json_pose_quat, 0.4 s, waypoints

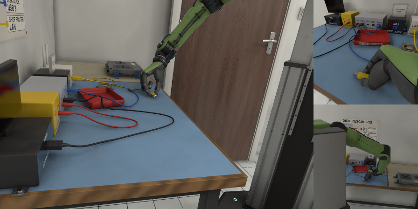R 258 -521 15, 28 49 -82, 86 -51 -1, 2, tips 14 35 124, 15 62 126, 6 44 74, -10 40 66. Base. Camera 970 -15 268, -78 -53 -33, -58 81 10
{"arm": {"position": [0.258, -0.521, 0.015], "rotation": [0.151, -0.830, -0.472, -0.256], "gripper": 0.002, "thumb": [0.014, 0.035, 0.124], "index": [0.015, 0.062, 0.126], "middle": [0.006, 0.044, 0.074], "ring": [-0.010, 0.040, 0.066]}, "base": [0.000, 0.000, 0.000]}

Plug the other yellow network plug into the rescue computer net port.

{"arm": {"position": [0.256, -0.518, 0.014], "rotation": [0.149, -0.831, -0.471, -0.256], "gripper": 0.000, "thumb": [0.015, 0.044, 0.121], "index": [0.018, 0.048, 0.121], "middle": [0.006, 0.044, 0.069], "ring": [-0.010, 0.040, 0.061]}, "base": [0.000, 0.000, 0.001]}
